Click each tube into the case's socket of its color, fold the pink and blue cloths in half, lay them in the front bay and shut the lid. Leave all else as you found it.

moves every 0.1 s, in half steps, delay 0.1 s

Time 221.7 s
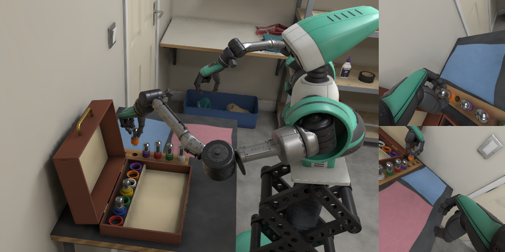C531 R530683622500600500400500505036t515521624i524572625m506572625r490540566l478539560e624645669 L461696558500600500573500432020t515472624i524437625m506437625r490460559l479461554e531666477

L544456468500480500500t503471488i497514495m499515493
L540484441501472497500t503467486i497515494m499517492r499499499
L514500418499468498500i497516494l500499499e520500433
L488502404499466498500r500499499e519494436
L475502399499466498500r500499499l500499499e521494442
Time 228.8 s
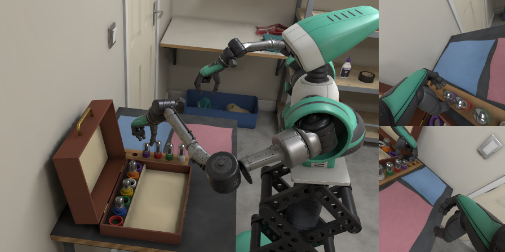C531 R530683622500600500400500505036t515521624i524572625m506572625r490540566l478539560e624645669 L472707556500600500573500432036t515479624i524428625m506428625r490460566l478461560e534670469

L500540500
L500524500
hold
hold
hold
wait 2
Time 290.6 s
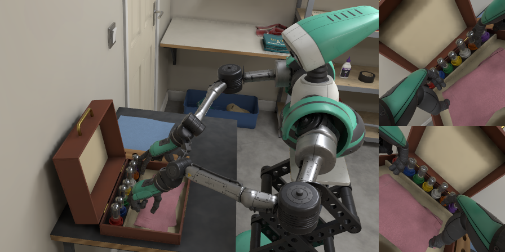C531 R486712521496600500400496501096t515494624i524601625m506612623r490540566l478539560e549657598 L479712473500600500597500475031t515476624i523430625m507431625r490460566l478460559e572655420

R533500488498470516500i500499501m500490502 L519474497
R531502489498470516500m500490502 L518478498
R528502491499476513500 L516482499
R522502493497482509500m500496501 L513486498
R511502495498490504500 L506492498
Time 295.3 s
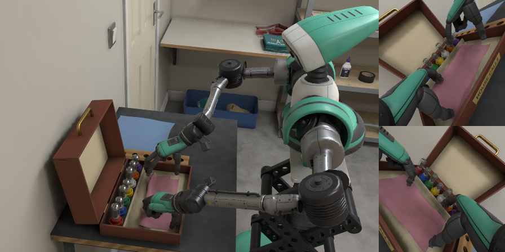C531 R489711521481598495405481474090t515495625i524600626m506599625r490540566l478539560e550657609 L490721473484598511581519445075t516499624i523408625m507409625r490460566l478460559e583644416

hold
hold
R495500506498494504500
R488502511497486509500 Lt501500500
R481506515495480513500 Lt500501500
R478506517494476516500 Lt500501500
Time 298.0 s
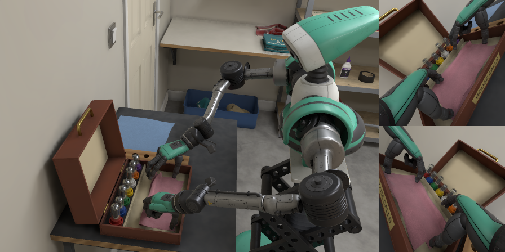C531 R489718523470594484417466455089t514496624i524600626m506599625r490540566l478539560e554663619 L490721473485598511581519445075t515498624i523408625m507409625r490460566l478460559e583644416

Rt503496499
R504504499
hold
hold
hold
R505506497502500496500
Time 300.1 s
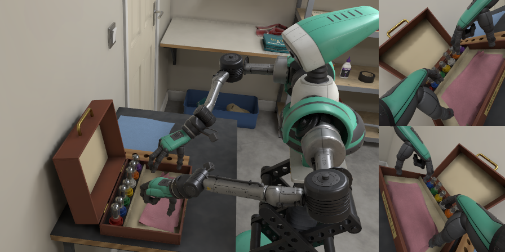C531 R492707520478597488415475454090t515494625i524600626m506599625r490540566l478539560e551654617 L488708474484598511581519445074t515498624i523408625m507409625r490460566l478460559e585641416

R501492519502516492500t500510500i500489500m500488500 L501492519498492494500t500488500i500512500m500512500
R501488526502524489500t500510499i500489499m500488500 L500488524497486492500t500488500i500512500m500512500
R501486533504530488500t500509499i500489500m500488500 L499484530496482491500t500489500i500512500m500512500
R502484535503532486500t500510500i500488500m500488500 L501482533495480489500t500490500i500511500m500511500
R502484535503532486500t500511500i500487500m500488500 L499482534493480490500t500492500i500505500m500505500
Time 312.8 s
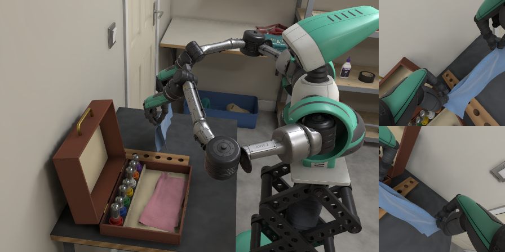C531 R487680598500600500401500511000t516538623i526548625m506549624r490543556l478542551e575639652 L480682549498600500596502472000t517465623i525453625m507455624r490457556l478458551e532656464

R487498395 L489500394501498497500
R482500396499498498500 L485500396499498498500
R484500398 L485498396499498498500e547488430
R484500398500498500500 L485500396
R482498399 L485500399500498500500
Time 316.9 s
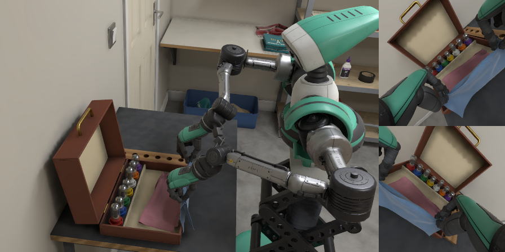C531 R508696519501600501400500507000t516538623i526548625m506549624r490543556l478542551e548639601 L503698470500600500597500475000t517465623i525453625m507455624r490457556l478458551e597638415

R450536508e498542497 L448534506
R450536508e499556496 L450536508
R450536505e503560493 L450536508
R451540507e502546489 L450536508
R451538507e501528487 L451536507
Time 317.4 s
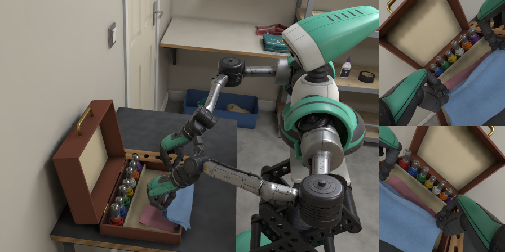C531 R495706520501600501400501506000t516538623i526548625m506549624r490543556l478542551e548651600 L489708472500600500597500475000t517465623i525453625m507455624r490457556l478458551e582645417

R454536507 L455536504
R460536505 L459536504
R465534505 L462532504
R469530504 L467530505
R482516502 L482518502
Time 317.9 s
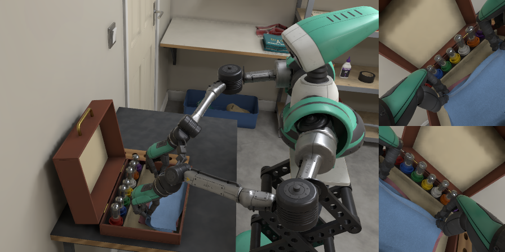C531 R483716522501600501400501506000t516538623i526548625m506549624r490543556l478542551e549657595 L477718473500600500597500474000t517465623i525453625m507455624r490457556l478458551e571652421

R494504502
hold
L501498502
hold
Ri495490496 Li496509496
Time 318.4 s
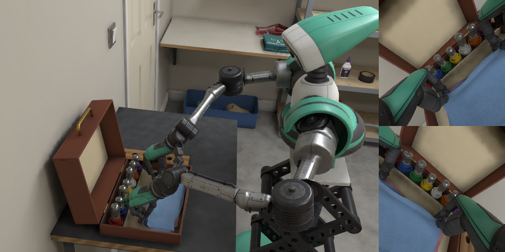C531 R482717522500600500400500506000t516538623i526548625m506549624r490543556l478542551e549658594 L476719473500600500597500475000t517465623i525453625m507455624r490457556l478458551e569654422

Rt500511496i497497498m499500498r500499502l500499501 Lt499490497i498502499m499500499r500501502l500501501
Rt499497500i499509501m500512501r500499503l501499503 Lt498501500i500490501m500487501r500501504l501502505
Rt499487501i498520501m500519502r500498508l501498507 Lt498510501i500484500m500478501r500503507
Rt500484502i499520501m500519502r500498507l501498506 Lt497512501i499479500m500478501r500502507l501501507
Rt500488501i499516499m500511500 Lt499510501i500485500r500501505l500501504
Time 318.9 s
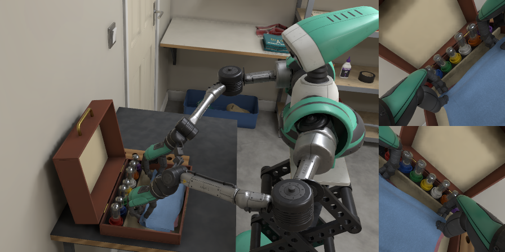C531 R481717522500600500400500506014t515532624i524560626m506563625r490541562l479540556e549658594 L476719474500600500597500475014t516469624i524442625m507439625r490459562l479460556e569654422

R500500500i500506499m500504500r500499503l500500502 Li499492500r500500502
Rt500499500i500501499 Lt500501500r500500502l500500501
hold
Rm500499500 Lm500501500
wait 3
R500498500 L500498500
R500492500 L502492499
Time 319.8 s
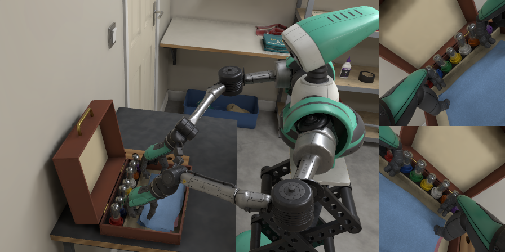C531 R481717522500600500400500506030t515524625i524569625m506569625r490540566l478540559e549658594 L476719473500600500597500475030t515476624i523430625m507431625r490460566l479461559e569654422

R500474500 L502474499
R503456501 L503454501
R505438504 L503436501
R507430507 L504424502
R515430522 L501418504
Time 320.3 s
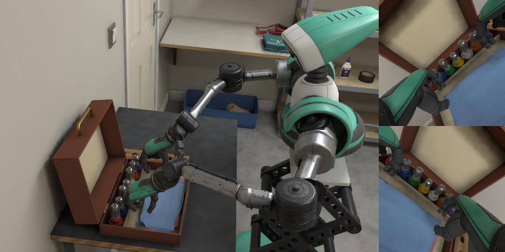C531 R482709522500600500400500506030t515524625i524569625m506569625r490540566l478540559e548653595 L476710473500600500597501475030t515476624i523430625m507431625r490460566l479461559e570652421

R524438539 L497416507
R534454561 L492414513
R543470577 L488410518
R547478587e522496594 L482404524
R548482588 L481402525
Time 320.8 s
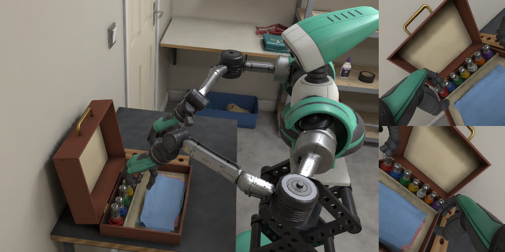C531 R489694535500600500400500506030t515524625i524569625m506569625r490540566l478540559e550646611 L475688476500600500597500475030t515476624i523430625m507431625r490460566l479461559e568650422

R548484586 L479400526
R548484586 L479402526e449482532
R548482588 L476402526501500502500
R548482588 L471406525505500504500
R546482585 L455416526511500509500
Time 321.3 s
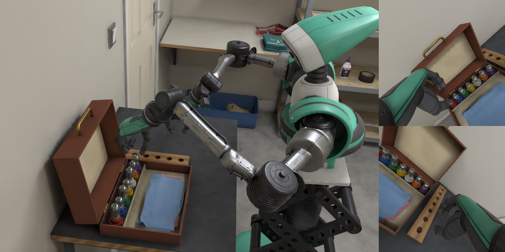C531 R502690558500600500400500506030t515524625i524569625m506569625r490540566l478540559e560645636 L469661483500600501597501475030t515476624i523430625m507431625r490460566l479461559e555646430

R543486577 L442430525519498514500
R533488560 L436452519527498518500
R524492542 L432472514529498521500
R512496521 L432490510529496521500
L432498507531496520500
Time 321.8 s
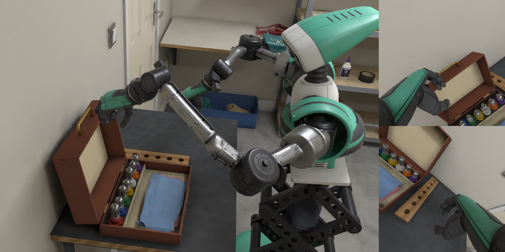C531 R512686576500600500400500506030t515524625i524569625m506569625r490540566l478540559e573644652 L453645489487597519596517477030t515476624i523430625m507431625r490460566l479461559e546644438

R500500500 L435502508531496520500
L437502507529496521500e494518509
L447502507525498519500
L460502505519498514500
L478504503510498508500
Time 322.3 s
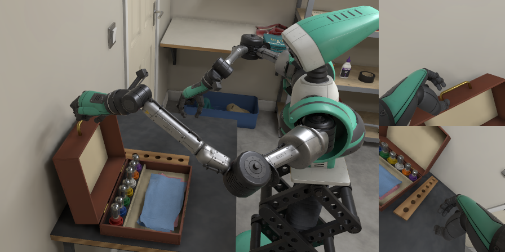C531 R512686577500600500400500506030t515524625i524569625m506569625r490540566l478540559e574644652 L435644492470585543591539487030t515476624i523430625m507431625r490460566l479461559e543649442

hold
hold
hold
hold
L497512507
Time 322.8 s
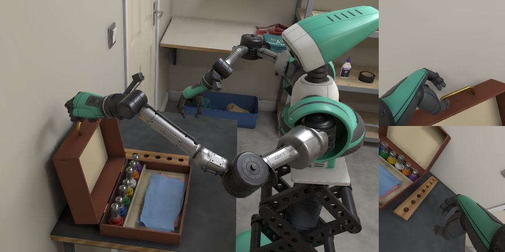C531 R513686577500600500400500506030t515524625i524569625m506569625r490540566l478540559e574644652 L432644493467582546590542489030t515476624i523430625m507431625r490460566l479461559e543650442

L493526514
L491534518
L488532518
L488532518
L490526517503500501500
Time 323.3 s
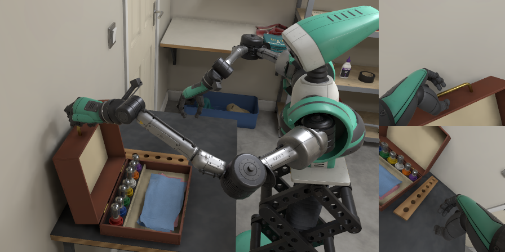C531 R512686577500600500400500506030t515524625i524569625m506569625r490540566l478540559e574644652 L430650496467582546590542489030t515476624i523430625m507431625r490460566l479461559e542653444

L494516509
L498510504500500500500
hold
Lt499504501
L498506501t499502501i500502500m500502500
Lt499500501i500504500m500504500
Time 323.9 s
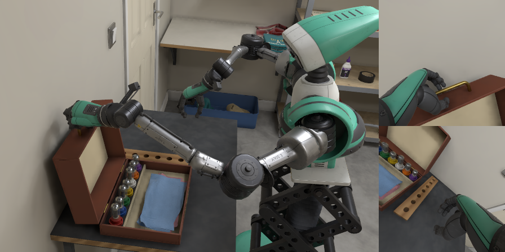C531 R513686577500600500400500506030t515524625i524569625m506569625r490540566l478540559e574644652 L429653498466582547590543490027t516472623i523430625m507431625r490460566l479461559e541654445

Lt499499501
Lt499498501i500504501m500504501
Lt499498500i500504500m500504500
Lt499498500i500505500m500505500
Lt499498501i500506500m500505500
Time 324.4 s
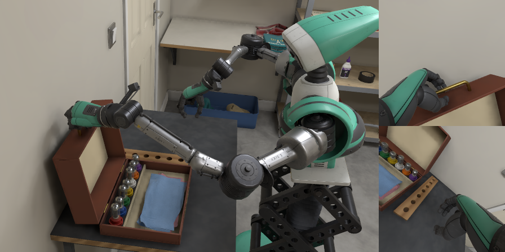C531 R513686577500600500400500506030t515524625i524569625m506569625r490540566l478540559e574644652 L429654498467582547590543490016t516468624i523436626m507437625r490460566l479461559e541654445

Lt499498501i500505500m500505500
Lt499498501i500505500m500504500
Lt499498499i500502499m500502499
Lt500490497i499506498m499505498r500500498l500500499
Lt501484494i499508497m499508497r500500497l501500497
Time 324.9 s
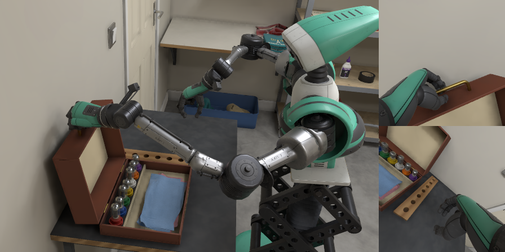C531 R512686577500600500400500506030t515524625i524569625m506569625r490540566l478540559e574644652 L429654498467582547590543490005t515464624i523443625m507443625r490460566l479461559e541654445

Lt502484494i499508497m499508497r500500497
Lt501490496i499506498r500500497l501499497
Lt500498500i499503500m500501500r500500497l501500498
Lt500499500r500500497l500500498
Lr500500497l500500498
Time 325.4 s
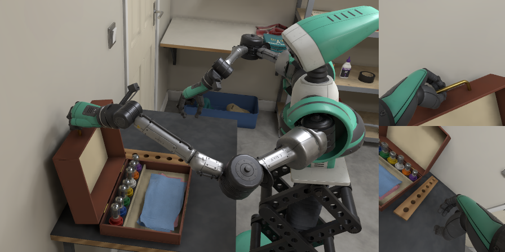C531 R512686577501600500400500506030t515524625i524569625m506569625r490540566l478540559e574644652 L429654498467582547590543490000t516456622i523446625m506448623r490460561l479460555e541654445

Lt500499500i500503499m501500500r500500497l500500498
L504498499t500501500r500499498l500499498
L525494498501500504500t500502501i500502500m500499501l500499499
L549490493501500512500t500502501i500501500r499498501l500500501
L574488488502500518500t499502501m500499501r499499502l500500502
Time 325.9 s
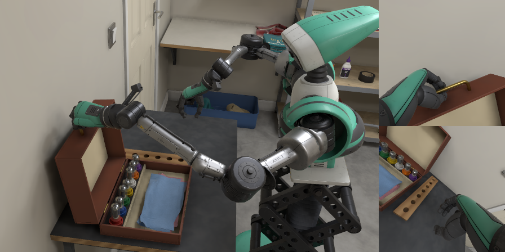C531 R512686577501600500400501506030t515524625i524569625m506569625r490540566l478540559e574644652 L432654498464581547589545490000t516458623i524445626m506447624r491459558l479459553e543655443

L590488487503500522500t499504501i500498500m500496501r500501505l500501504e583496419
L596494485504500524500r500501504
L598500487504500524500i500499499
L588506491503500522500r500500502l500500502
L578512490503502519500r500500502
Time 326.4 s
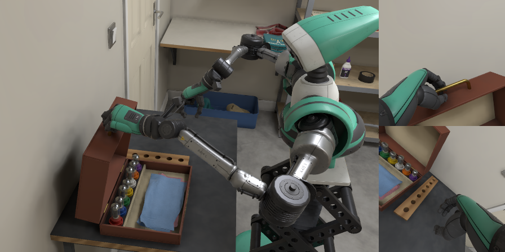C531 R512686577501600500400501506030t515524625i524569625m506569625r490540566l478540559e574644652 L455652495447570548577563492004t515462624i524443625m506443626r490460563l478461557e564653424

L569514492502502518500r500500502l500500502
L559516494502502513500i499501500r500500502
L551516497502502511500l501500501
L545516496502500511500
L549518493502500513500i500501500
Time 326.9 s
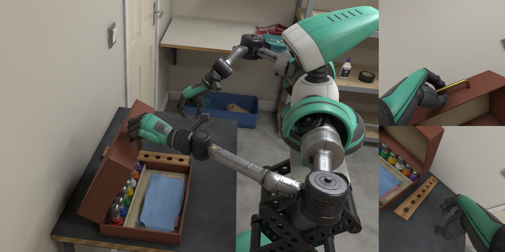C531 R513686577501600500400500506030t515524625i524569625m506569625r490540566l478540559e574644652 L471655493438561549567574492004t515462624i523443625m506443626r490460566l479461559e583642416

L552524491503500515500
L558528492501500516500e550504492
L564536491502500518500e552504494
L571548491503502519500
L574558491503502519500
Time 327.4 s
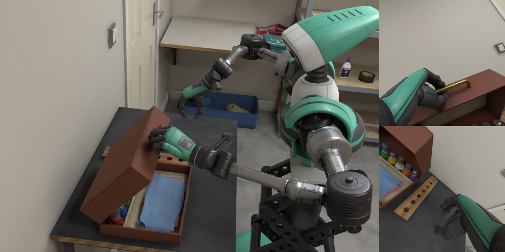C531 R512686577500600500400500506030t515524625i524569625m506569625r490540566l478540559e574644652 L487663491429550550555583494004t515462624i523444625m506443626r490460566l479461559e596641415

L572564492501502516500
L566568494501500512500
R500498500 L560574493501500509500
L555578492500500507500
L549582493t501499500
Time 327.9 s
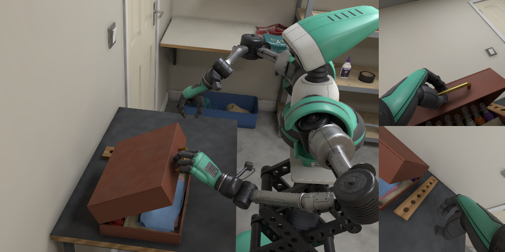C531 R512686577501600500400500506030t515524625i524569625m506569625r490540566l478540559e574644652 L505680489424540551544590496005t514464624i523444625m506443626r490460566l479461559e602639415

L543584495499500503500
L535584495499500503500t501498500
L527574496499502503500
L521562498t501497499
L513548498498500501500
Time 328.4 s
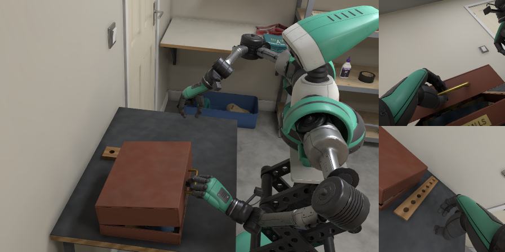C531 R512686577500600500400500506030t515524625i524569625m506569625r490540566l478540559e574644652 L515701488423537552541591496005t515464625i523444625m506443626r490460566l479461559e592644415

L509538499t501497499
L506530498
L504526499500500500500
L504524499
L504524499500500500500t499500500
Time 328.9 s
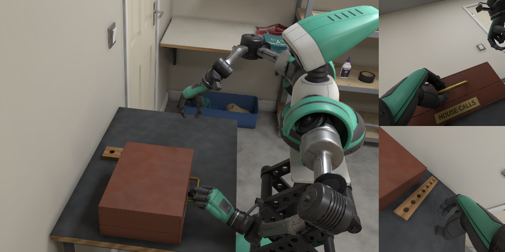C531 R513686577500600500400500506030t515524625i524569625m506569625r490540566l478540559e574644652 L517711488423537552540591496004t515461624i524442626m506443626r490460566l479461559e586650416

L504518499t500501500
L503510501i499507498
Li499510498
Li499512497
Li498513497
Lt500507500i498508496m500494499
Lt500513501i499500497m500488500
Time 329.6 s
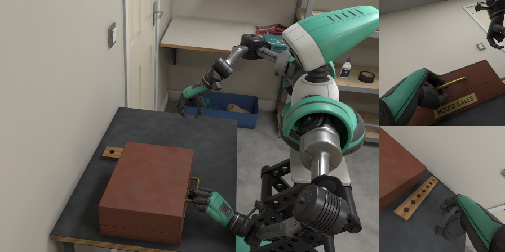C531 R513686577501600500400500506030t515524625i524569625m506569625r490540566l478540559e574644652 L517713488423536552540591496007t515462624i525437627m506443626r490460566l479461559e583652417

L503504501i498500496
L502500499t500507500i498499497
hold
L500496500i499500499
L508492494
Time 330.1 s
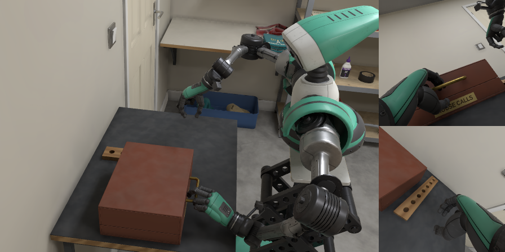C531 R513686577500600500400500506030t515524625i524569625m506569625r490540566l478540559e574644652 L517713488423537552541591496027t515474624i523434623m506432625r490460566l479461559e584652417

L523486484i500499501
L534478479
L538468477i500502501
L533454478i501501501e558456492
L526436482e573448497
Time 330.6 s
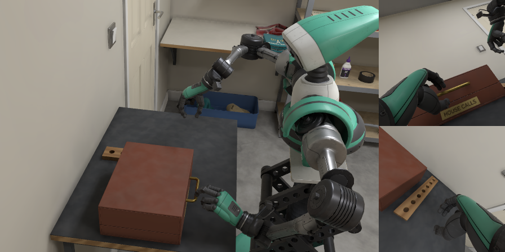C531 R513686577500600500400500506030t515524625i524569625m506569625r490540566l478540559e574644652 L524708483423537552541591495028t515475624i523433625m506431626r490460566l479461559e590646415

L522430485501500502500
L518434488i500499500
L513456491e524454508
L505480497e498474504
hold
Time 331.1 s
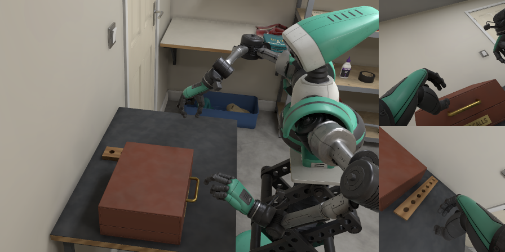C531 R513686577500600500400500506030t515524625i524569625m506569625r490540566l478540559e574644652 L529693480423537552540591495028t515475624i524432625m506431626r490460566l479461559e606632416

hold
hold
hold
hold
hold
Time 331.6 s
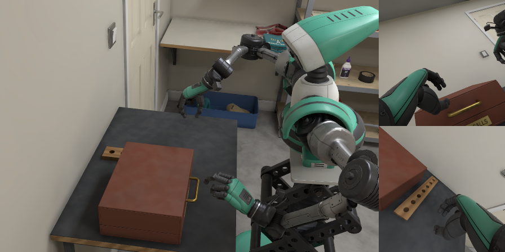C531 R513686577500600500400500506030t515524625i524569625m506569625r490540566l478540559e574644652 L528693480423536552540591496028t515475624i524431625m506431626r490460566l479461559e605631416

hold
hold
hold
hold
hold
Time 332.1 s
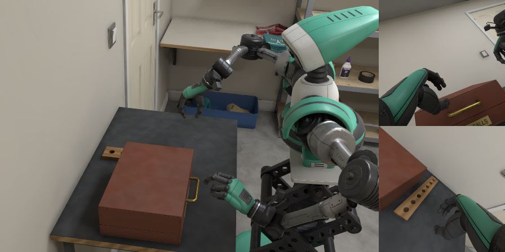C531 R513686577500600500400500506030t515524625i524569625m506569625r490540566l478540559e574644652 L528693480423536552540591496028t515475624i524431625m506431626r490460566l479461559e605631416

hold
hold
hold
hold
hold
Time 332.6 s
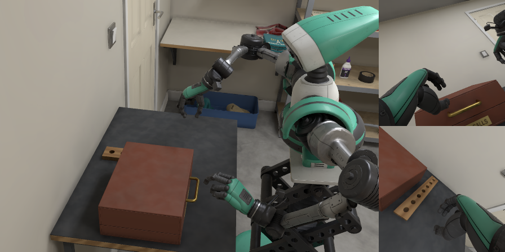C531 R513686577500600500400500506030t515524625i524569625m506569625r490540566l478540559e574644652 L528693480423536552540591496028t515475624i524431625m506431626r490460566l479461559e605631416

done
